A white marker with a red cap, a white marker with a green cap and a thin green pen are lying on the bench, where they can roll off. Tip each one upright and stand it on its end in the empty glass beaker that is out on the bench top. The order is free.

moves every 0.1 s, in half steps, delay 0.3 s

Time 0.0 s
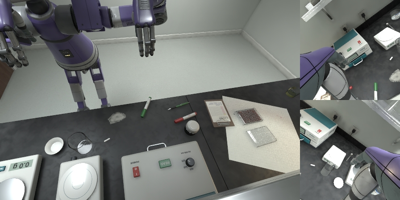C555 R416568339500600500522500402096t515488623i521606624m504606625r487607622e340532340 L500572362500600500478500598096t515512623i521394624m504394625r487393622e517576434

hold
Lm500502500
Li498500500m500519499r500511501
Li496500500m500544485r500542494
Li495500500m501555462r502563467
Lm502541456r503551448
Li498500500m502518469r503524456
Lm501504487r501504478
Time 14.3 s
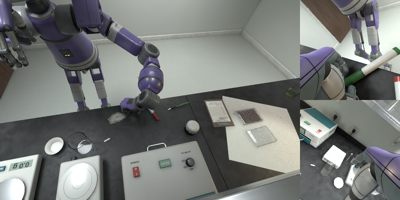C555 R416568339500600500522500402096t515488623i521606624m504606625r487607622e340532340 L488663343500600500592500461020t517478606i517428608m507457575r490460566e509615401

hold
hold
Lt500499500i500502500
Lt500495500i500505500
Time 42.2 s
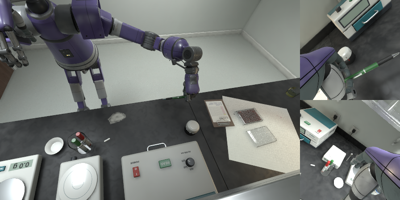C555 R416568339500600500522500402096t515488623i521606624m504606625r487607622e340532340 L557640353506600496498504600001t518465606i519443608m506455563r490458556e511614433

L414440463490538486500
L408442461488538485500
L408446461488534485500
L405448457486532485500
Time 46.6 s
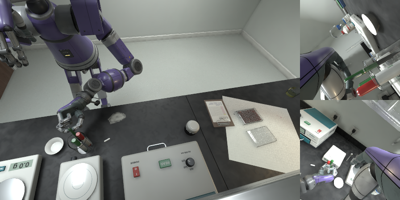C555 R416568339500600500522500402096t515488623i521606624m504606625r487607622e340532340 L436630298534497406594502534001t517465606i519443608m506455563r490457556e485646410

hold
hold
L500500500t501497499i501503498
L500498500t501500500i500501500
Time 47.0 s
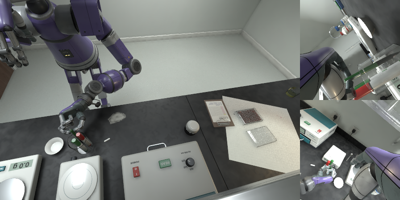C555 R416568339500600500522500402096t515488623i521606624m504606625r487607622e340532340 L436632298534497406594502534001t517465606i519443608m506455563r490457556e484647411

Lt500501500i500499500
Lt500502500i500498500
Lt500502500i500498499
Lt500503501i500497499
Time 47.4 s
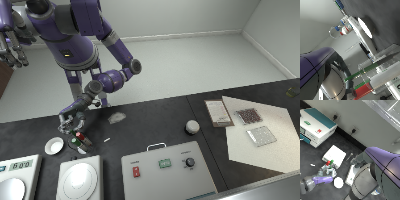C555 R416568339500600500522500402096t515488623i521606624m504606625r487607622e340532340 L436632298534497406594502534002t517466607i518442608m506455563r490457556e484646411

Lt500508501i499491500m500501504r500502504
Lt499510500i498488500m500501507r500501505
Lt499508500m500502507r500501505
Lt499503499m500500506r500501505
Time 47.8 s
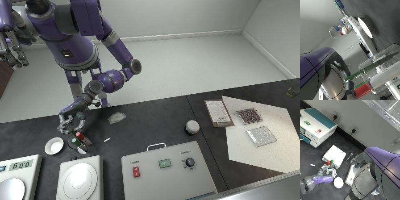C555 R416568339500600500522500402096t515488623i521606624m504606625r487607622e340532340 L436632298534497406594502534008t517470607i518438607m506455564r490457557e484646411

Lt500501499m500500504r500501505
L500490500t500504499i500495500r500501504
L500474500t499506500i499494500m500500502
L501452498t499505501
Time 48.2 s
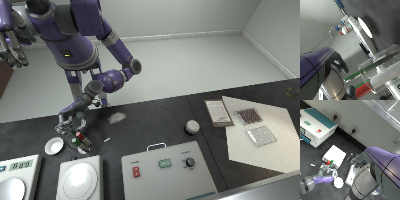C555 R416568339500600500522500402096t515488623i521606624m504606625r487607622e340532340 L436631298534497406594502534020t516478607i517428608m506457572r490459564e484646411

L501436498
L500424500t500501500
L500420500
L500424500
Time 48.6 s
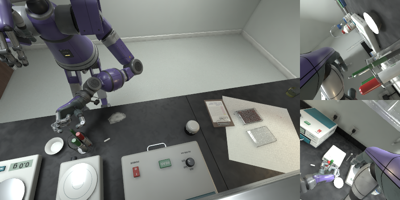C555 R416568339500600500522500402096t515488623i521606624m504606625r487607622e340532340 L436622298534497406594502534028t515483607i516423608m506457574r490459566e488643406

L500434500
L500454500
hold
L500496500
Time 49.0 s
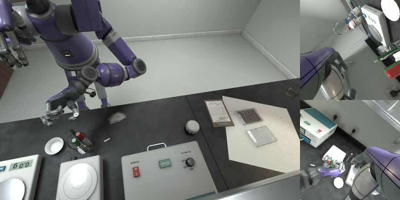C555 R416568339500600500522500402096t515488623i521606624m504606625r487607622e340532340 L436607298534497406594502534029t516483607i516423608m506457574r490459566e493636397

hold
hold
hold
hold
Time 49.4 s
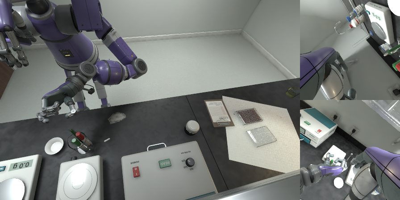C555 R416568339500600500522500402096t515488623i521606624m504606625r487607622e340532340 L436604298534497406594502534029t516483607i516423608m506457574r490459566e493634395

hold
hold
hold
hold
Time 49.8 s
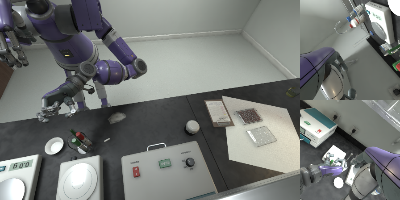C555 R416568339500600500522500402096t515488623i521606624m504606625r487607622e340532340 L436604298534497406594502534029t516483607i516423608m506457574r490459566e493634395

hold
hold
hold
hold
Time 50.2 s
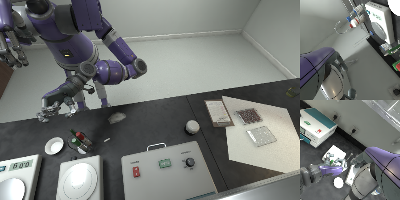C555 R416568339500600500522500402096t515488623i521606624m504606625r487607622e340532340 L436604298534497406594502534029t516483607i516423608m506457574r490459566e493634395

done
